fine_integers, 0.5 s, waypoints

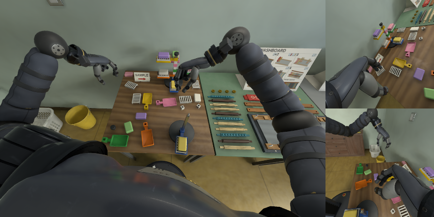R 437 43 1135, -49 10 -87, 20 98 0, 8, tips 15 35 124, 24 58 125, 6 58 125, -10 40 66, -22 39 59. L 431 400 1099, 0 0 -100, -97 26 0, 57, tips 15 -11 124, 24 -83 125, 7 -83 125, -10 -41 66, -21 -39 60. Base. Head 18 57. Camera 117 22 1467, 51 17 -84, 31 -95 0
43667,4347,113537,-2645,-26097,-694,795,1481,3540,12436,2408,5839,12527,594,5832,12473,-1010,4036,6600,-2166,3927,5922,43072,40011,109871,19067,-24918,-39,5746,1509,-1051,12422,2377,-8288,12547,669,-8306,12504,-1002,-4076,6586,-2102,-3885,5986,0,0,0,3137,10011

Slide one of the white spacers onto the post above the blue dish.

43632,4344,113542,-2650,-26100,-694,761,1474,3576,12455,2325,5803,12445,593,5851,12482,-1013,4040,6618,-2089,3910,5894,43032,40007,109889,19069,-24920,-37,5774,1514,-1035,12422,2373,-8349,12546,666,-8367,12505,-1008,-4061,6547,-2066,-3890,6005,-7834,-1,3,3137,10009
